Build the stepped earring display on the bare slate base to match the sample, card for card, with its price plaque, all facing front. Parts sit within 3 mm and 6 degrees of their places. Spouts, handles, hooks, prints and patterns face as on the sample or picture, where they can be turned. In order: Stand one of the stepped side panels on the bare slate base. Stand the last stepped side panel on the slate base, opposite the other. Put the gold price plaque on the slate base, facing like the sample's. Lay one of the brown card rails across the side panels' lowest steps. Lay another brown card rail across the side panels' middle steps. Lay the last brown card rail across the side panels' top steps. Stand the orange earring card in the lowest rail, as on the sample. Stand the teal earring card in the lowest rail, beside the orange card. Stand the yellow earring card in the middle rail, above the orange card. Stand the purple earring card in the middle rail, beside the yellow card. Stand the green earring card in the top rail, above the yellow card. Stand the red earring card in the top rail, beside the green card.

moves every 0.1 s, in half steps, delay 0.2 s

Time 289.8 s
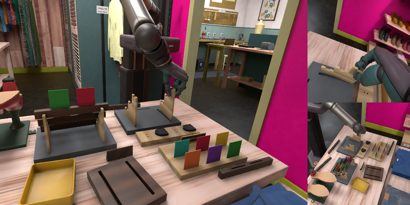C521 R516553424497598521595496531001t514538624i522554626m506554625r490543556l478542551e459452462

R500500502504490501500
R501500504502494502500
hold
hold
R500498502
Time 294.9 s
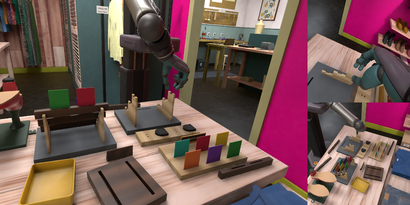C521 R516547425494598520592497539020t515529625i524564626m506564625r490540566l478539560e460448464

hold
R503488495498508498500t500503499i500497499m500499499
R506480487493518497500t500508498i500495499m500497499r500500499l501500499
R512482472490536498500t500503500i500498500m500499500r500499500
R516492461485550496500t501506498i499497499m500497499r500500499l500500498
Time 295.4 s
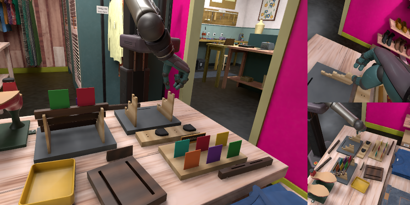C521 R516546424495598520593497537017t515531624i524562625m506564625r490540566l478539560e460448464

R521506452483562496500t500497501i500502500m500500501r500500501l500500501
R524516446481570497500l500500501
R526520444480572499500r500500501
R526522442480574501500
R526524444478574503500
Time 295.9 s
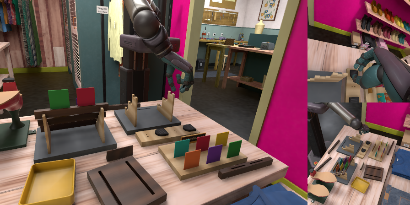C521 R521547414503599510600497499014t515533624i524562625m506562625r490540566l479539560e457444467

R528524443479574505500
R530524443479574507500
R530524443481574511500
R530528443484572513500
R530530443484570513500
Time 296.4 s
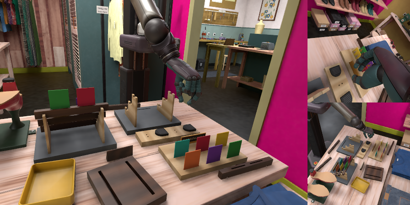C521 R526552401501600494585496448015t515532624i524562625m506562626r490540566l479539560e462441467

R528534447486566514500
R525536452488558514500
R520540461490546512500e662526500
R516546471491532509500
R508546485495520505500
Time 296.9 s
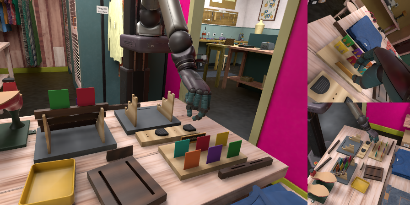C521 R532560390488599488552496415015t515532624i524562625m506562626r490540566l479539560e494438464

R503538493
R500524500
hold
hold
hold
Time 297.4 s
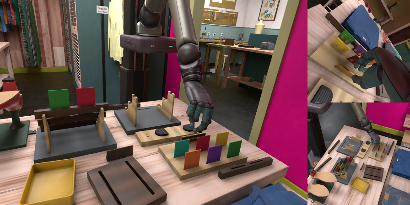C521 R533568387484598487542495409015t515532624i524562625m506562626r490540566l479539560e508445463

R498502500500500502500
R498508500
R498518500
R498526502
R498528502
R498524502
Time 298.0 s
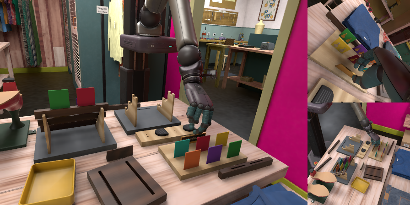C521 R533569386483598487542496409015t515532624i524562625m506562626r490540566l479539560e509446463

R498518502
R498512502
hold
hold
hold
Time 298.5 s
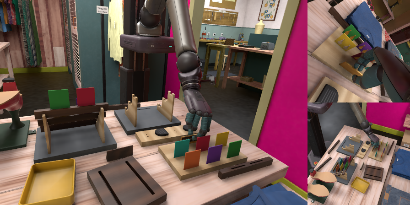C521 R533574387483598487542496409015t515532624i524562625m506562626r490540566l479539560e508450460

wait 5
R498498500t500505500i500496500m500494500
R498498498
Rt500505500i500496500m500494500
Rt500505500i500496500m500494500
Rt500505500i500496500m500494500
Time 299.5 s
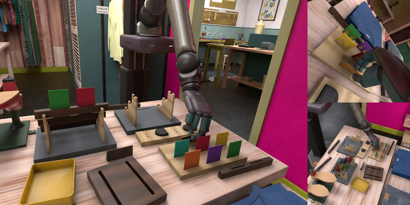C521 R533575386483598487542496409007t515536624i524559625m506557626r490540566l479539560e508450460

Rt500503500i500495500m500499499
R500500502t500500499i500495500
R500500502t500504499i500499500m500496499
Rt501511497i499498499m499493498r500500498l500500499
Rt502518494i498495497m499491496r500500497l501500497
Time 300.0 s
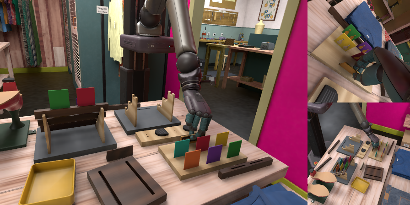C521 R533575386483598487542496409002t515537625i524554626m507555625r490540566l479539560e508450460

Rt502521492i498493496m499490494r500500497
Rt502519493r500500497l501501497
Rr500500497l501501497
Rr500500497
Rm499489495r500500497l500500498
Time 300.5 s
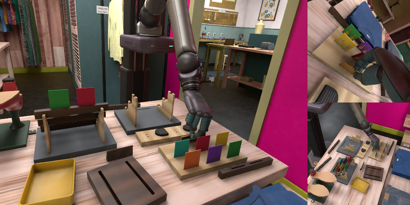C521 R533575386483598487542496409000t515540625i523554625m507554626r490540562l479539556e508450460

hold
R498496502m498489495r500501497l500500498
R498486502
R498474502
R500464500r500501499l500501499
R500464502
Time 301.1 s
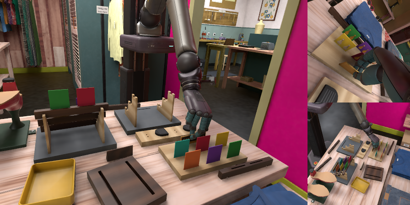C521 R533574386483598487542496409000t515540625i524554625m506554626r490541558l479540552e508450460

R500474502
Rr499501499l500501499
hold
hold
R498474502
